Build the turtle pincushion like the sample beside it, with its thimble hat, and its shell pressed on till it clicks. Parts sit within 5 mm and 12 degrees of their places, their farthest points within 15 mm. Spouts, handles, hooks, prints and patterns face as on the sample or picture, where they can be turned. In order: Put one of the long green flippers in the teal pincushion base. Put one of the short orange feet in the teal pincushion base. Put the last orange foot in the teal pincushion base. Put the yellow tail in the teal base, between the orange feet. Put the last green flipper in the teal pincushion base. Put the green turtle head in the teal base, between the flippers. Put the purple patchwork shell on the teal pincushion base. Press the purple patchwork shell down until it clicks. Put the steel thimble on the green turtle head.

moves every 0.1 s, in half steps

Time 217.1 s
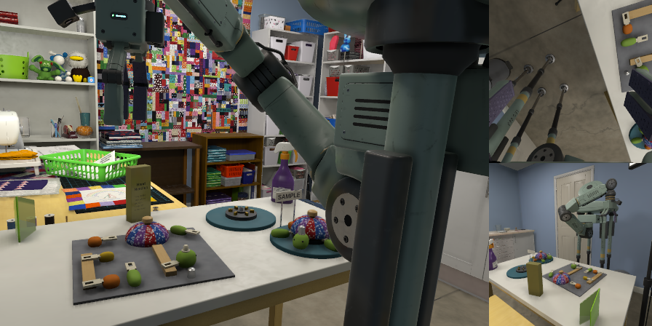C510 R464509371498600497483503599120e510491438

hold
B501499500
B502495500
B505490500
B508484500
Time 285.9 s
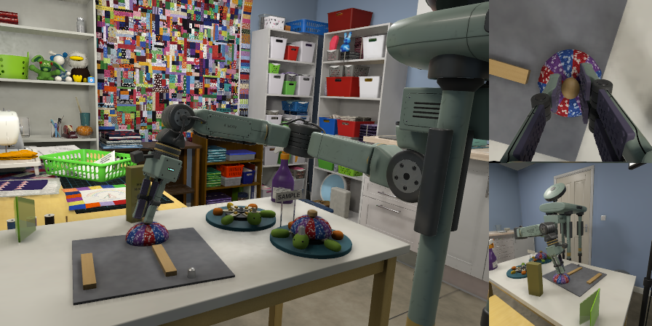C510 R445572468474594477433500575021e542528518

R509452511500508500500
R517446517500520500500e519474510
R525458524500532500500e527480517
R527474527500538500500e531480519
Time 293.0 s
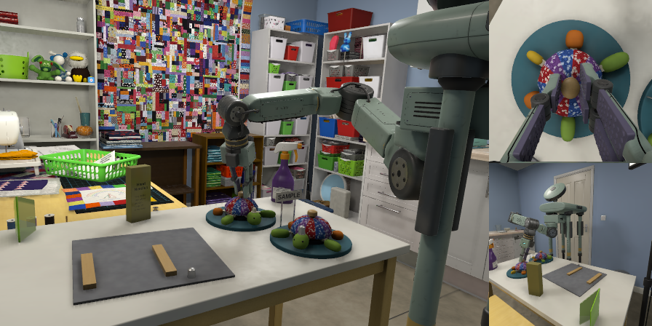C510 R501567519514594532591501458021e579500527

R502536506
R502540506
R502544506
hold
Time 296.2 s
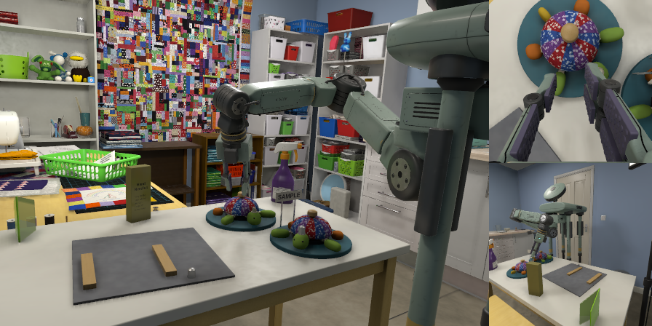C510 R498559500508592539598500480033e571494522

R484510405507462499500e443516484
R485512406507462499500e437532489
R484512405508462501500e434522479
R484512405508462501500
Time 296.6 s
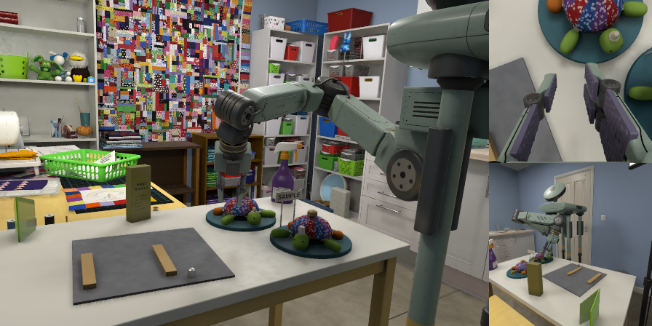C510 R494562478495589546599500511033e558498518

R484512402508462501500
R484512405510462502500
R484512405508462504500
R483512403508462504500
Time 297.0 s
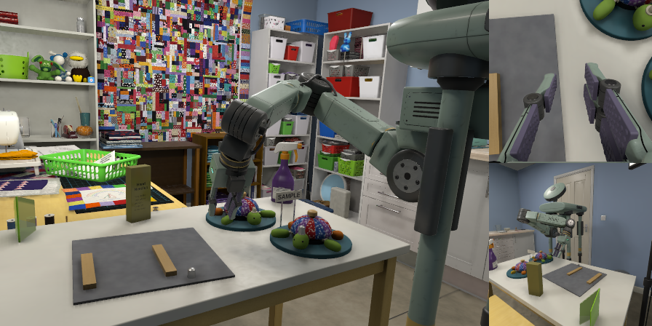C510 R491564460482585549594500535033e545496508

R484512405508462504500
R483510403507462505500
R483512403507462505500
R483514403505462506500
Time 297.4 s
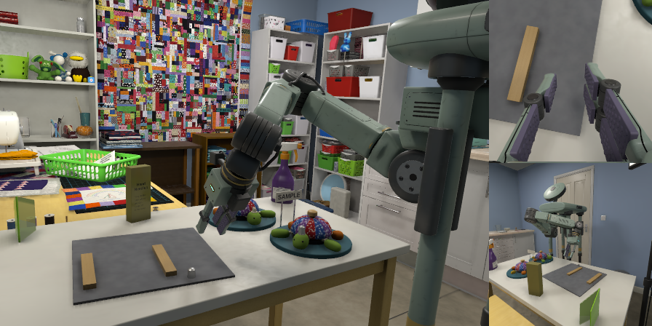C510 R487566440466582547581500559033e532496496

R484516405505462506500
R486518416505466506500
R485520435504472505500
R488516460503482503500
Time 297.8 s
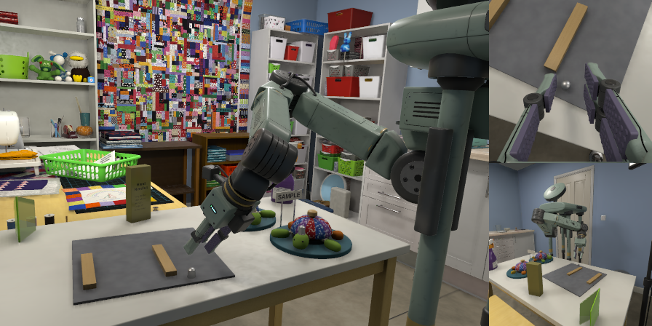C510 R483570422452578540563500577033e524497484

R495508484
hold
R500500500
hold
R500510503
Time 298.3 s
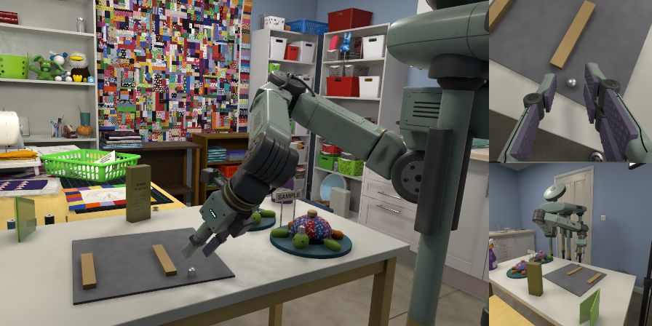C510 R483571421451578539562500578033e523498483

R495526507
R492538509
R489544509
R491538508
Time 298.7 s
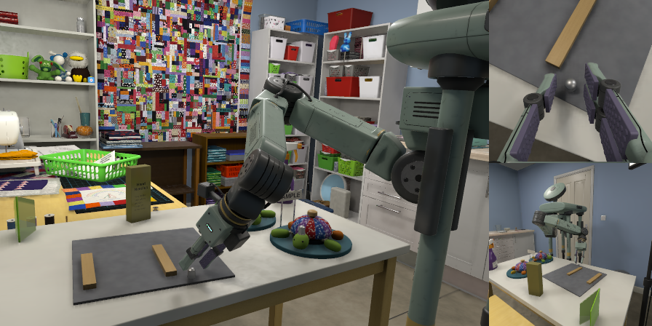C510 R481578422451578539562500578033e522501483

R494524505
R497510503
R498504501
hold
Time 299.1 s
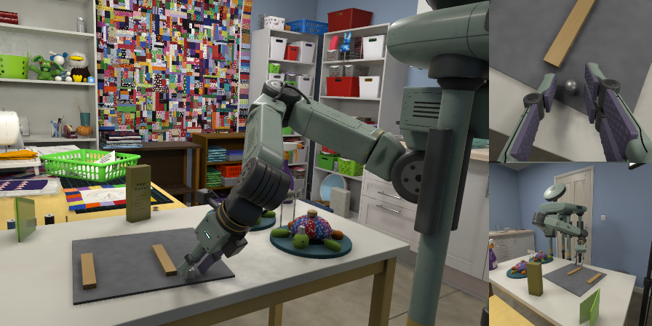C510 R480581423451578539562500578033e521503483

hold
R500500500500500500479
hold
hold
hold
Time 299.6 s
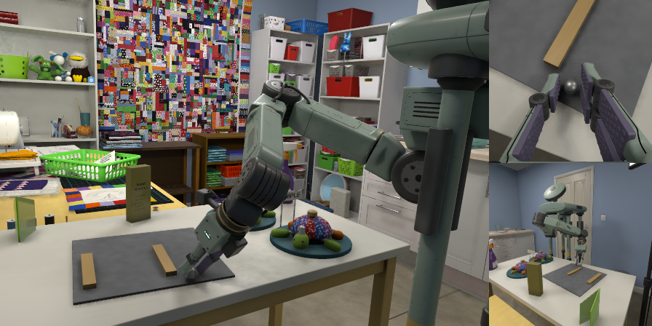C510 R480581423451578539562500578020e521503483

hold
hold
hold
R500500500500500500495
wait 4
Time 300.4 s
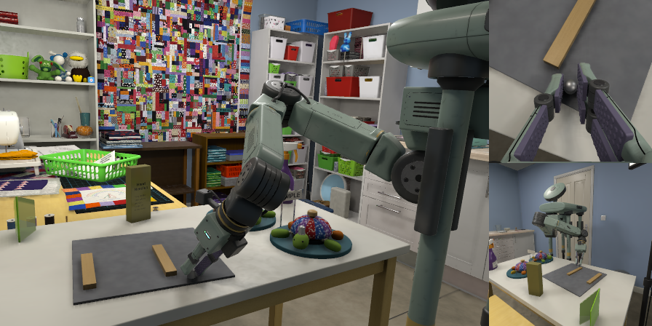C510 R480581423451578539562500578016e521503483

R505476503500502500500
R514452511500506500500
R525444539500518500500
R531456570500530500500
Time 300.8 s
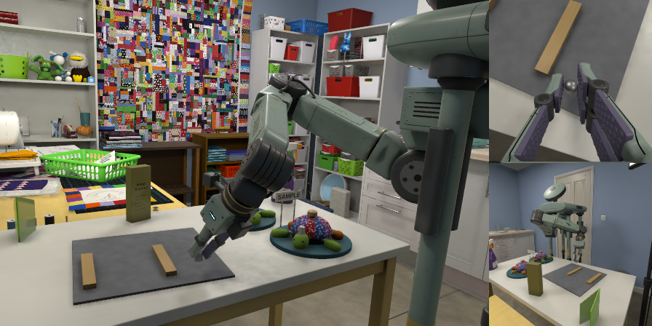C510 R483574426453578542566500575016e524499486

R535468590500538500500
R535480593500538500500
R535486596502538499500
R533488594502538499500
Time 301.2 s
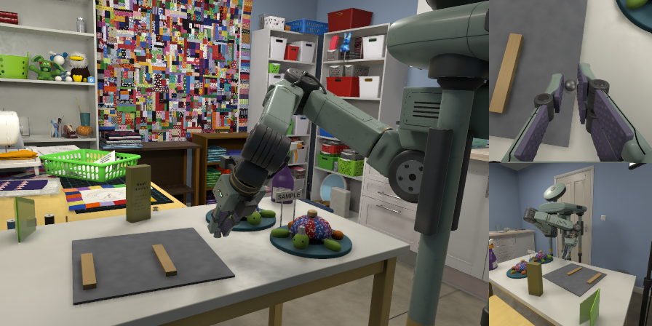C510 R491568448467578553585500552016e534495497

R535490596500540500500
R533492594500540500500
R533490594502540499500
R533490594502538499500e555500545
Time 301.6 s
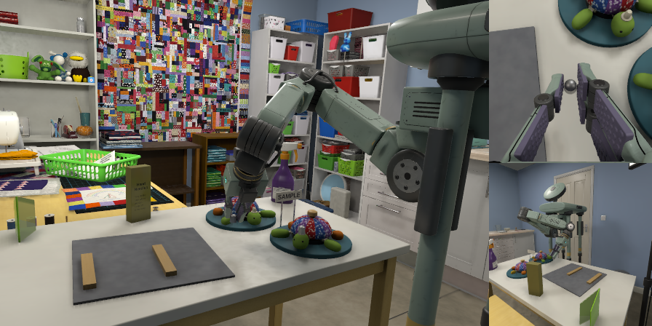C510 R499566467484578560597500526016e545493507

R533492594500538500500
R533494594500538500500
R533494594502538499500
R531494588503536500500
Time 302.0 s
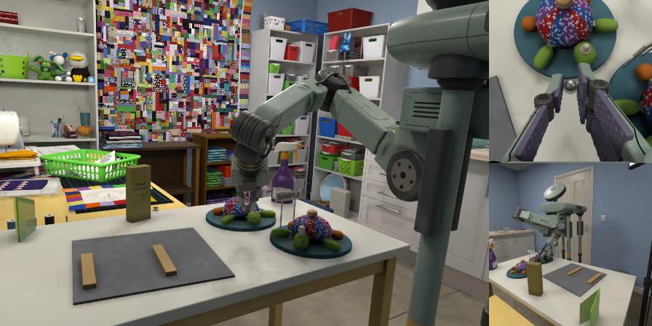C510 R506565487500578562600500500016e558493516

R527500574503530500500
R520504553500522500500
R512506527500512500500
R503502510
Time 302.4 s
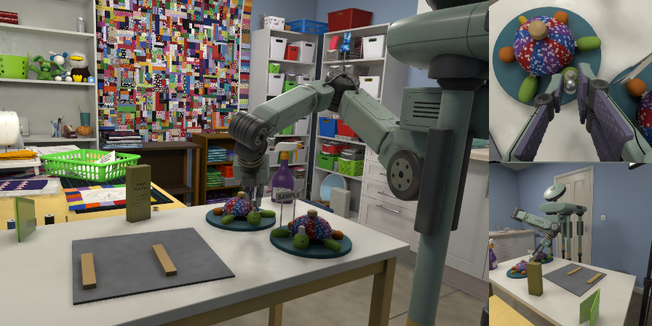C510 R509566496509578562599500486016e566493520

hold
hold
R501502514
R504506527
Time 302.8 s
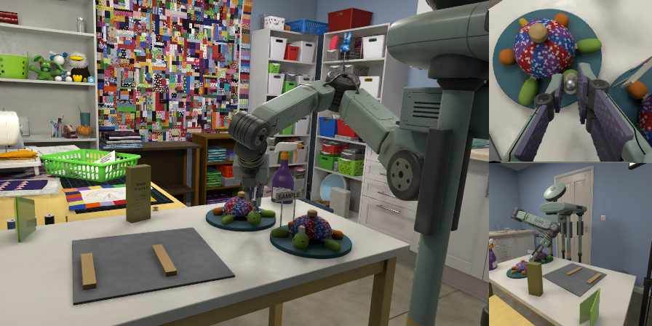C510 R510566498509578562599500486016e566493520

R506514529
R502520519
R502522509
R500520503
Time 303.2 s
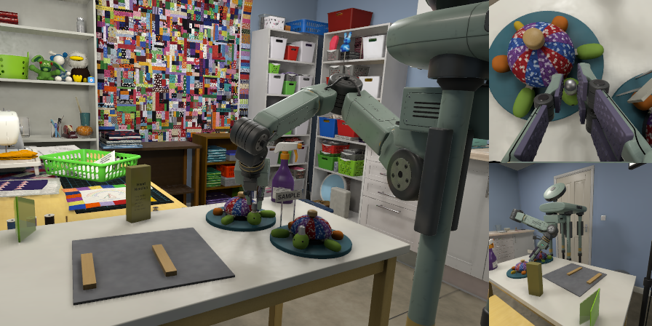C510 R510570502509578562599500486016e569495522

R500514500
hold
hold
hold
R500498500500500500514
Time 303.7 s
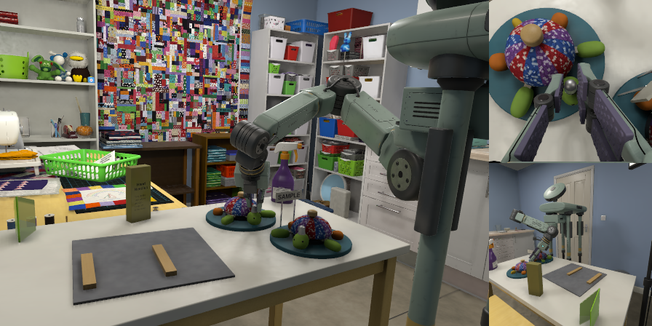C510 R510571501509578562599500486016e568496522

hold
R500500500
hold
hold
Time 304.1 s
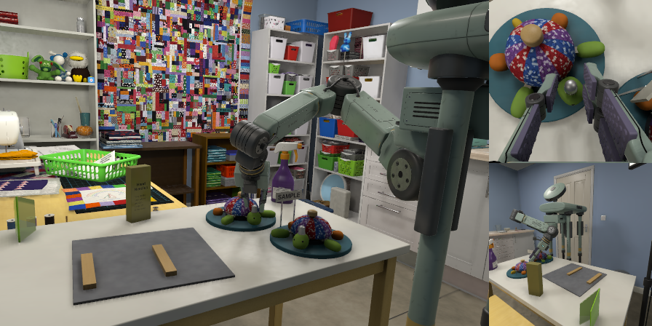C510 R510571501509578562599500486030e568496522

hold
R499490498
R500474497
R501456494
R499442493
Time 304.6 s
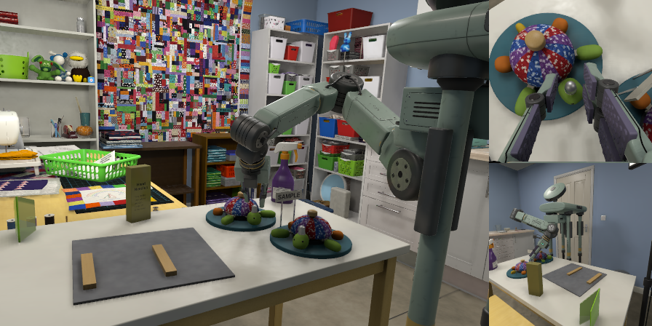C510 R510566501509578562599500486030e570493521

R498444488500500500540
R497454487
R498470488
R499486496
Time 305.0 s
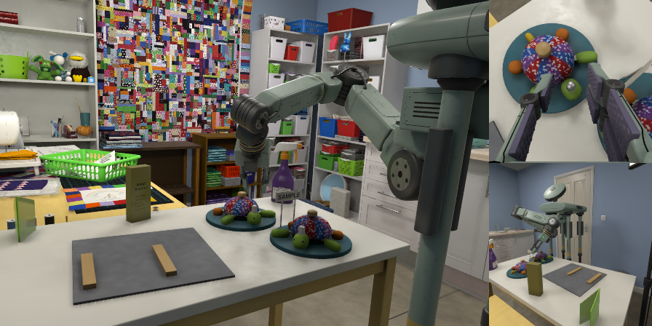C510 R510557499508578562599501486039e571489519

hold
hold
hold
hold
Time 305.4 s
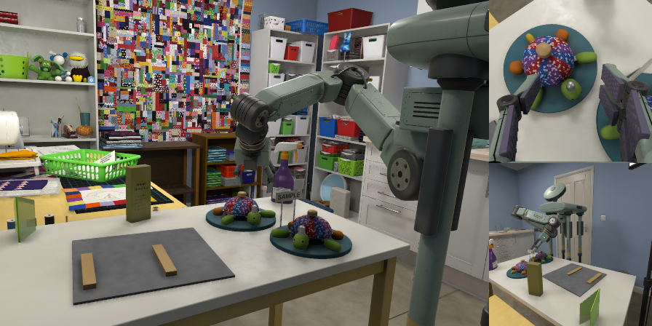C510 R510556498509578562599500486070e571489519

hold
hold
hold
hold
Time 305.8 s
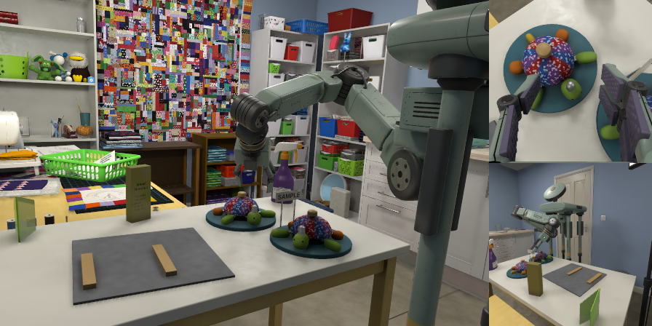C510 R510556498509578562599500486070e571489519

hold
hold
hold
hold
